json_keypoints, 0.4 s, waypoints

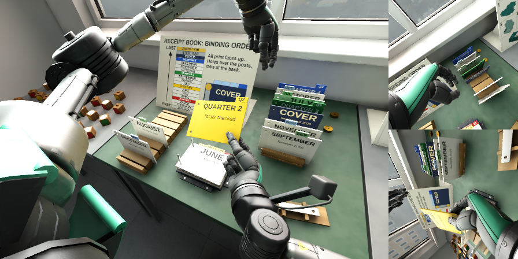R 409 187 924, 52 82 23, 55 -12 -83, 0, tips 15 40 124, 23 52 126, 7 53 125, -10 41 57, -21 41 52. L 620 202 1013, -21 -23 -95, -97 -4 23, 14, tips 15 -32 124, 24 -61 125, 6 -61 125, -10 -41 63, -21 -39 58. Base. Head 38 36. Camera 152 54 1240, 52 50 -70, 60 -79 -12
{"right": {"points": [346.5, 88.1, 897.3, 403.8, 187.9, 932.7, 414.8, 185.4, 916.2], "thumb": [15.2, 40.1, 124.0], "index": [23.1, 52.4, 125.8], "middle": [6.8, 52.6, 124.8], "ring": [-10.2, 40.8, 57.4], "little": [-21.4, 40.5, 51.7]}, "left": {"points": [645.5, 229.4, 1126.8, 603.3, 201.5, 1016.7, 636.2, 203.0, 1008.9], "thumb": [14.9, -32.3, 124.2], "index": [23.5, -61.2, 125.1], "middle": [6.3, -61.1, 125.2], "ring": [-10.3, -41.0, 63.2], "little": [-21.2, -38.8, 58.0]}, "base": [0.0, 0.0, 0.000], "head": [0.663, 0.623]}

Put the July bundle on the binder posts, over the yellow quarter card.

{"right": {"points": [313.7, 102.8, 898.8, 381.3, 201.7, 911.2, 385.1, 199.5, 891.7], "thumb": [17.2, 62.1, 115.0], "index": [20.4, 40.0, 120.6], "middle": [5.4, 41.9, 119.1], "ring": [-10.0, 43.4, 55.7], "little": [-21.7, 42.2, 51.1]}, "left": {"points": [707.5, 162.8, 1091.0, 684.9, 156.1, 972.1, 718.5, 160.4, 970.3], "thumb": [14.9, -32.2, 124.3], "index": [23.4, -61.1, 125.1], "middle": [6.3, -60.9, 125.3], "ring": [-10.3, -41.0, 65.2], "little": [-20.7, -38.8, 58.7]}}
